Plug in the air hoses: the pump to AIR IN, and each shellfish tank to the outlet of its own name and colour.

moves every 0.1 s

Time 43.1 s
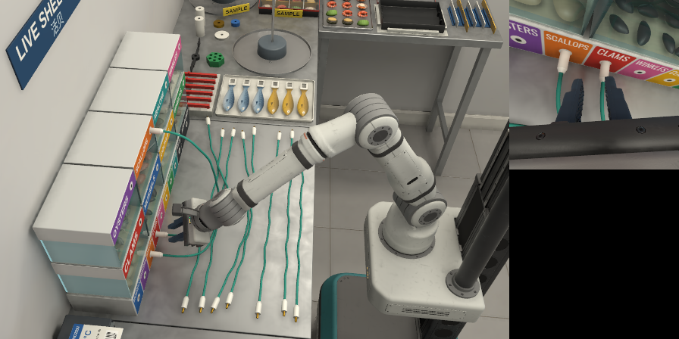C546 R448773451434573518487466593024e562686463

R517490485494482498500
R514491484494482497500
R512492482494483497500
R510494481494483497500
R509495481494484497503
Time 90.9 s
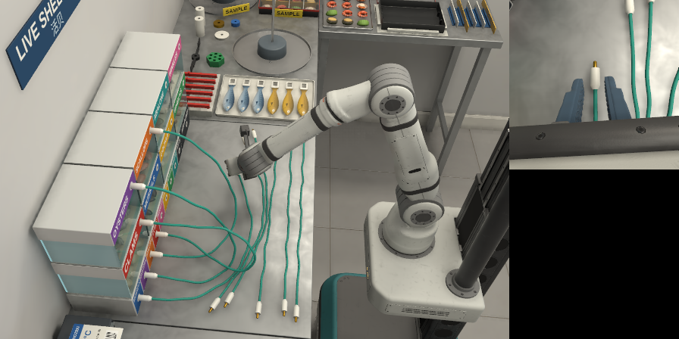C546 R489781519479577561594500533024e574679480

hold
hold
R498505505498500500500
R497511510497501499500
R497515512496501498500
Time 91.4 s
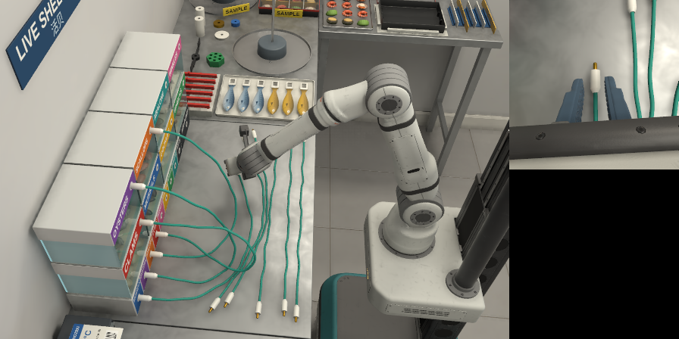C546 R489784521480578559595500532024e572680481

R498516509497501499500
R499515505
R500513502499500500500
R500508500
R500503500
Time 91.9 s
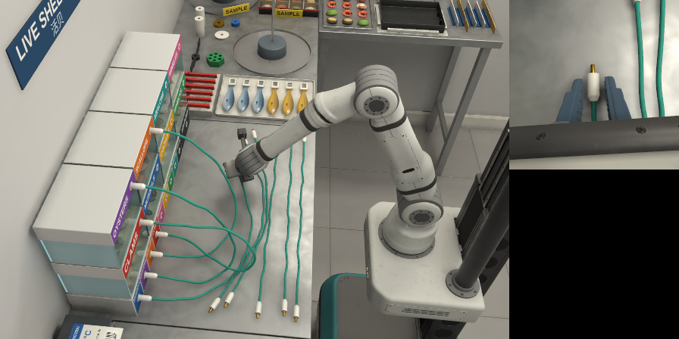C546 R488791524481580557595500532024e568682483

hold
R500500500
R500500500500500500476
hold
hold
hold
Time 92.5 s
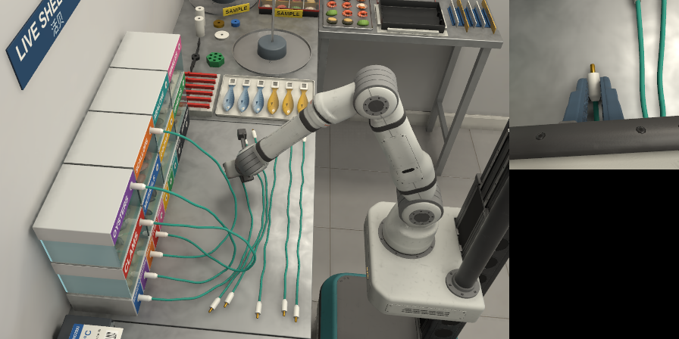C546 R488791524481580557595500532013e568682483

hold
hold
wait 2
R505488495501496499500
R511475489502492498500
R518466479503488496500
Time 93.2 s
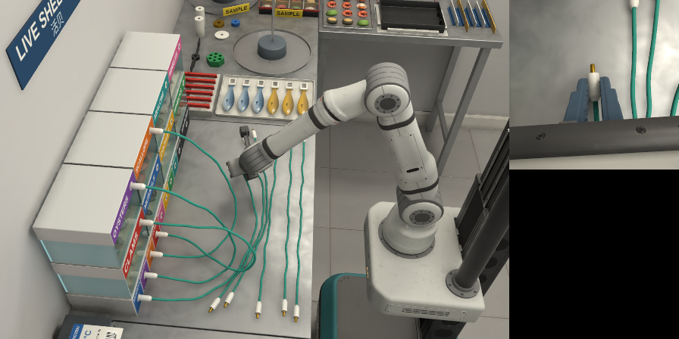C546 R491785520478580556592498539013e573680482

R520463472504484495500
R521462467505482494500
R520462464506482494500
R517463462506483494500
R514464459506484494500
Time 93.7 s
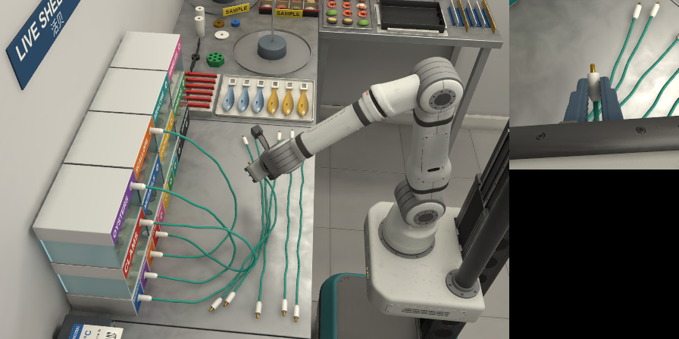C546 R502764501468577556573483566013e598673477

R511464458507484494500
R507465456508485495500
R502466455509485495500
R497466455510485494500
R489469457511486494500
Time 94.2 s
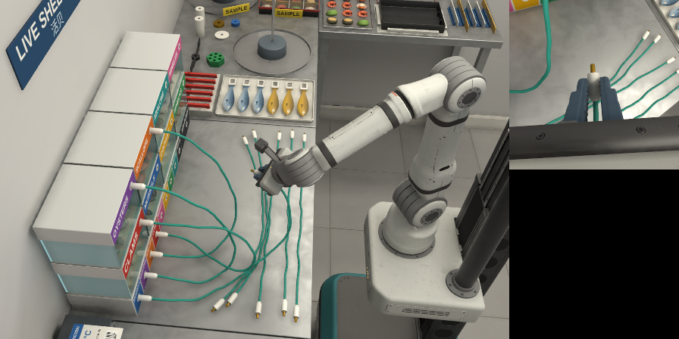C546 R504746478459571557550464579013e608672476

R481473460512486494500
R472479468513486494500
R464486479513487494500
R455495493513488495500
R450503505514488496500
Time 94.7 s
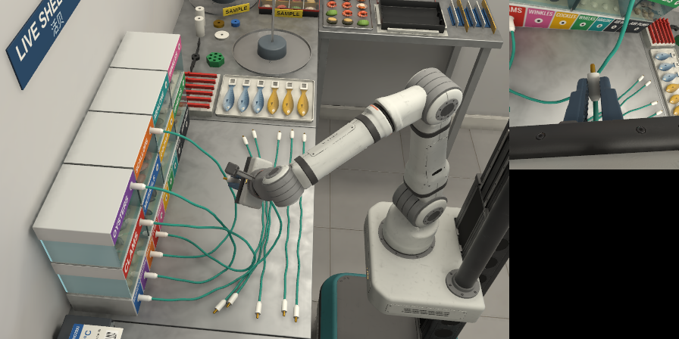C546 R485738466453562563525441577013e594674469

R449509517513488497500
R451513525511489497500
R453516529509490498500
R455517530507491499500
R459515526505493500500
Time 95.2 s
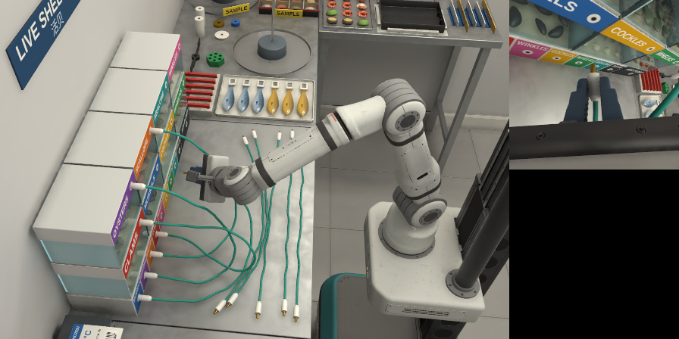C546 R459745480444553563509427568013e576679467

R465512520504495500500
R479507511
hold
R501499501
hold
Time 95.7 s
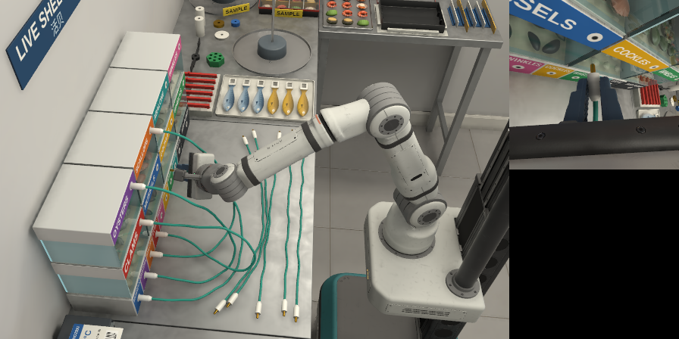C546 R452748484441551563507426566013e569682467

hold
hold
hold
R499499500
R492497501500501499500
R485495501500503498500
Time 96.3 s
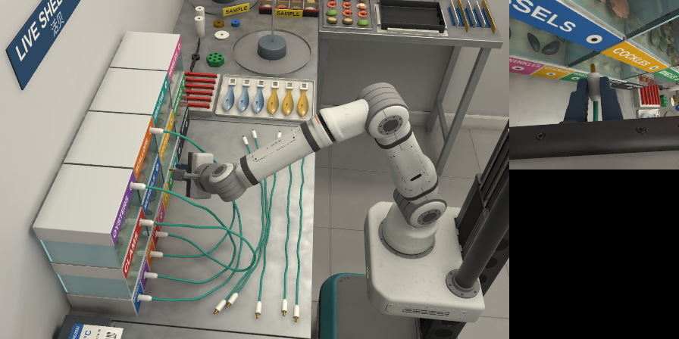C546 R451747484442551563507426566013e568683467

R483496501
R486498501500501499500
R489498502
R490499501
R489500501
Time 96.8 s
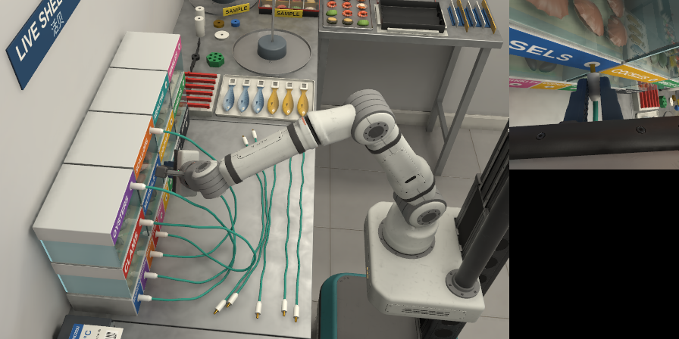C546 R443746485445553565507426567013e561687466

R487500502500499501500
R483500502500498502500
R481500503500497503500
R479501503
R480501503501496504500
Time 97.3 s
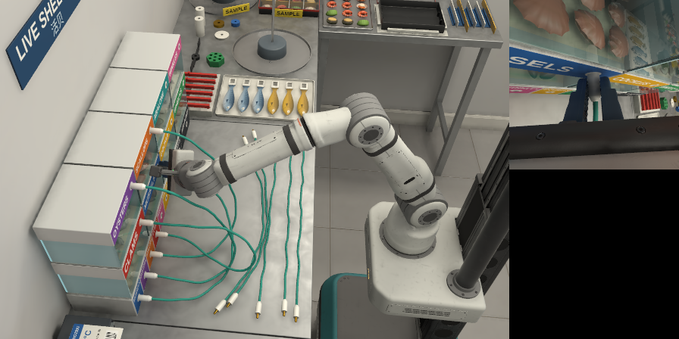C546 R441746485445553565507426567013e558689466

hold
R484501503
R492500502500498502500
R500500501500500501500
R501500501
